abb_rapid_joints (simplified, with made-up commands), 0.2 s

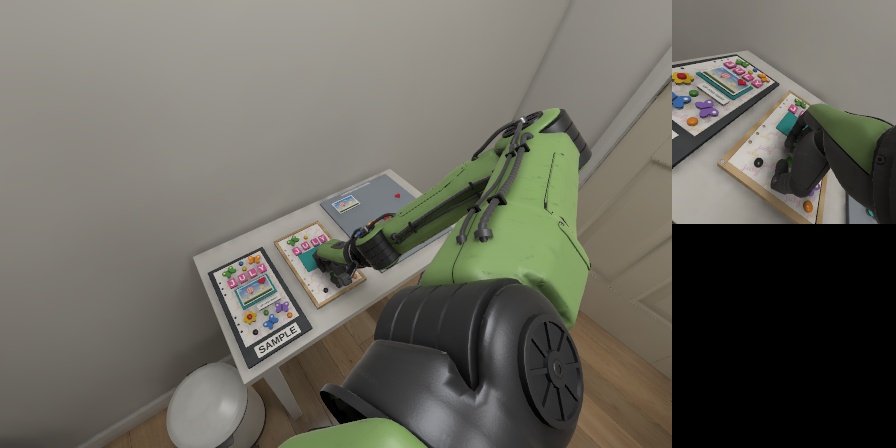R joints -52 91 127 -37 102, 350 -344 7, 2 12 -99, 99 -16 0, 11, tips 18 28 107, 18 65 108, 6 43 74, -10 40 66. Torso joints 679. Base. Head -51 48. Camera 99 -62 625, 42 -52 -75, -78 -63 0
MoveAbsJ [-52.4,90.9,126.6,-36.7,102.5], v10, fine, tool0;
g_MoveTo 11.0;
Set_thumb [17.6,28.3,106.5];
Set_index [17.6,65.5,108.1];
Set_middle [6.4,43.1,74.0];
Set_ring [-9.9,40.2,65.9];
Set_torso [679.4];
Set_base [0.0,0.0,0.0];
Set_head [-51.2,48.2];

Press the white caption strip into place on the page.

MoveAbsJ [-52.3,92.2,127.5,-40.5,104.6], v80, fine, tool0;
g_MoveTo 9.1;
Set_thumb [17.6,29.9,106.1];
Set_index [17.6,64.0,107.6];
Set_middle [6.4,44.1,74.0];
Set_ring [-9.9,40.7,65.8];
Set_base [0.2,0.0,0.0];
Set_head [-51.1,48.2];
